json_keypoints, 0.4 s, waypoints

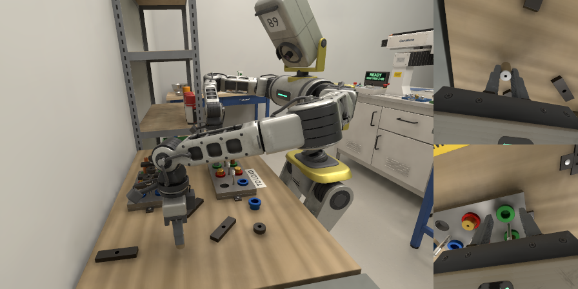R 367 -58 61, 0 0 -100, 0 -100 0, 52. L 524 354 54, 0 0 -100, -1 -100 0, 21. Base. Camera 494 814 440, -14 -93 -33, -99 17 -4
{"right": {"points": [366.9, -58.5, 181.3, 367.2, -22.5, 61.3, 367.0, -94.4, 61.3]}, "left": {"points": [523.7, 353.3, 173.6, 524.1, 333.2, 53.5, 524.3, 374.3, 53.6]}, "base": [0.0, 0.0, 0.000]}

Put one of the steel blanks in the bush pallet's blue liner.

{"right": {"points": [446.2, -97.0, 201.8, 454.0, -69.9, 82.0, 453.7, -124.8, 82.1]}, "left": {"points": [452.8, 276.2, 207.0, 453.0, 266.6, 86.9, 453.1, 286.6, 87.0]}, "base": [-0.1, 0.0, 0.000]}
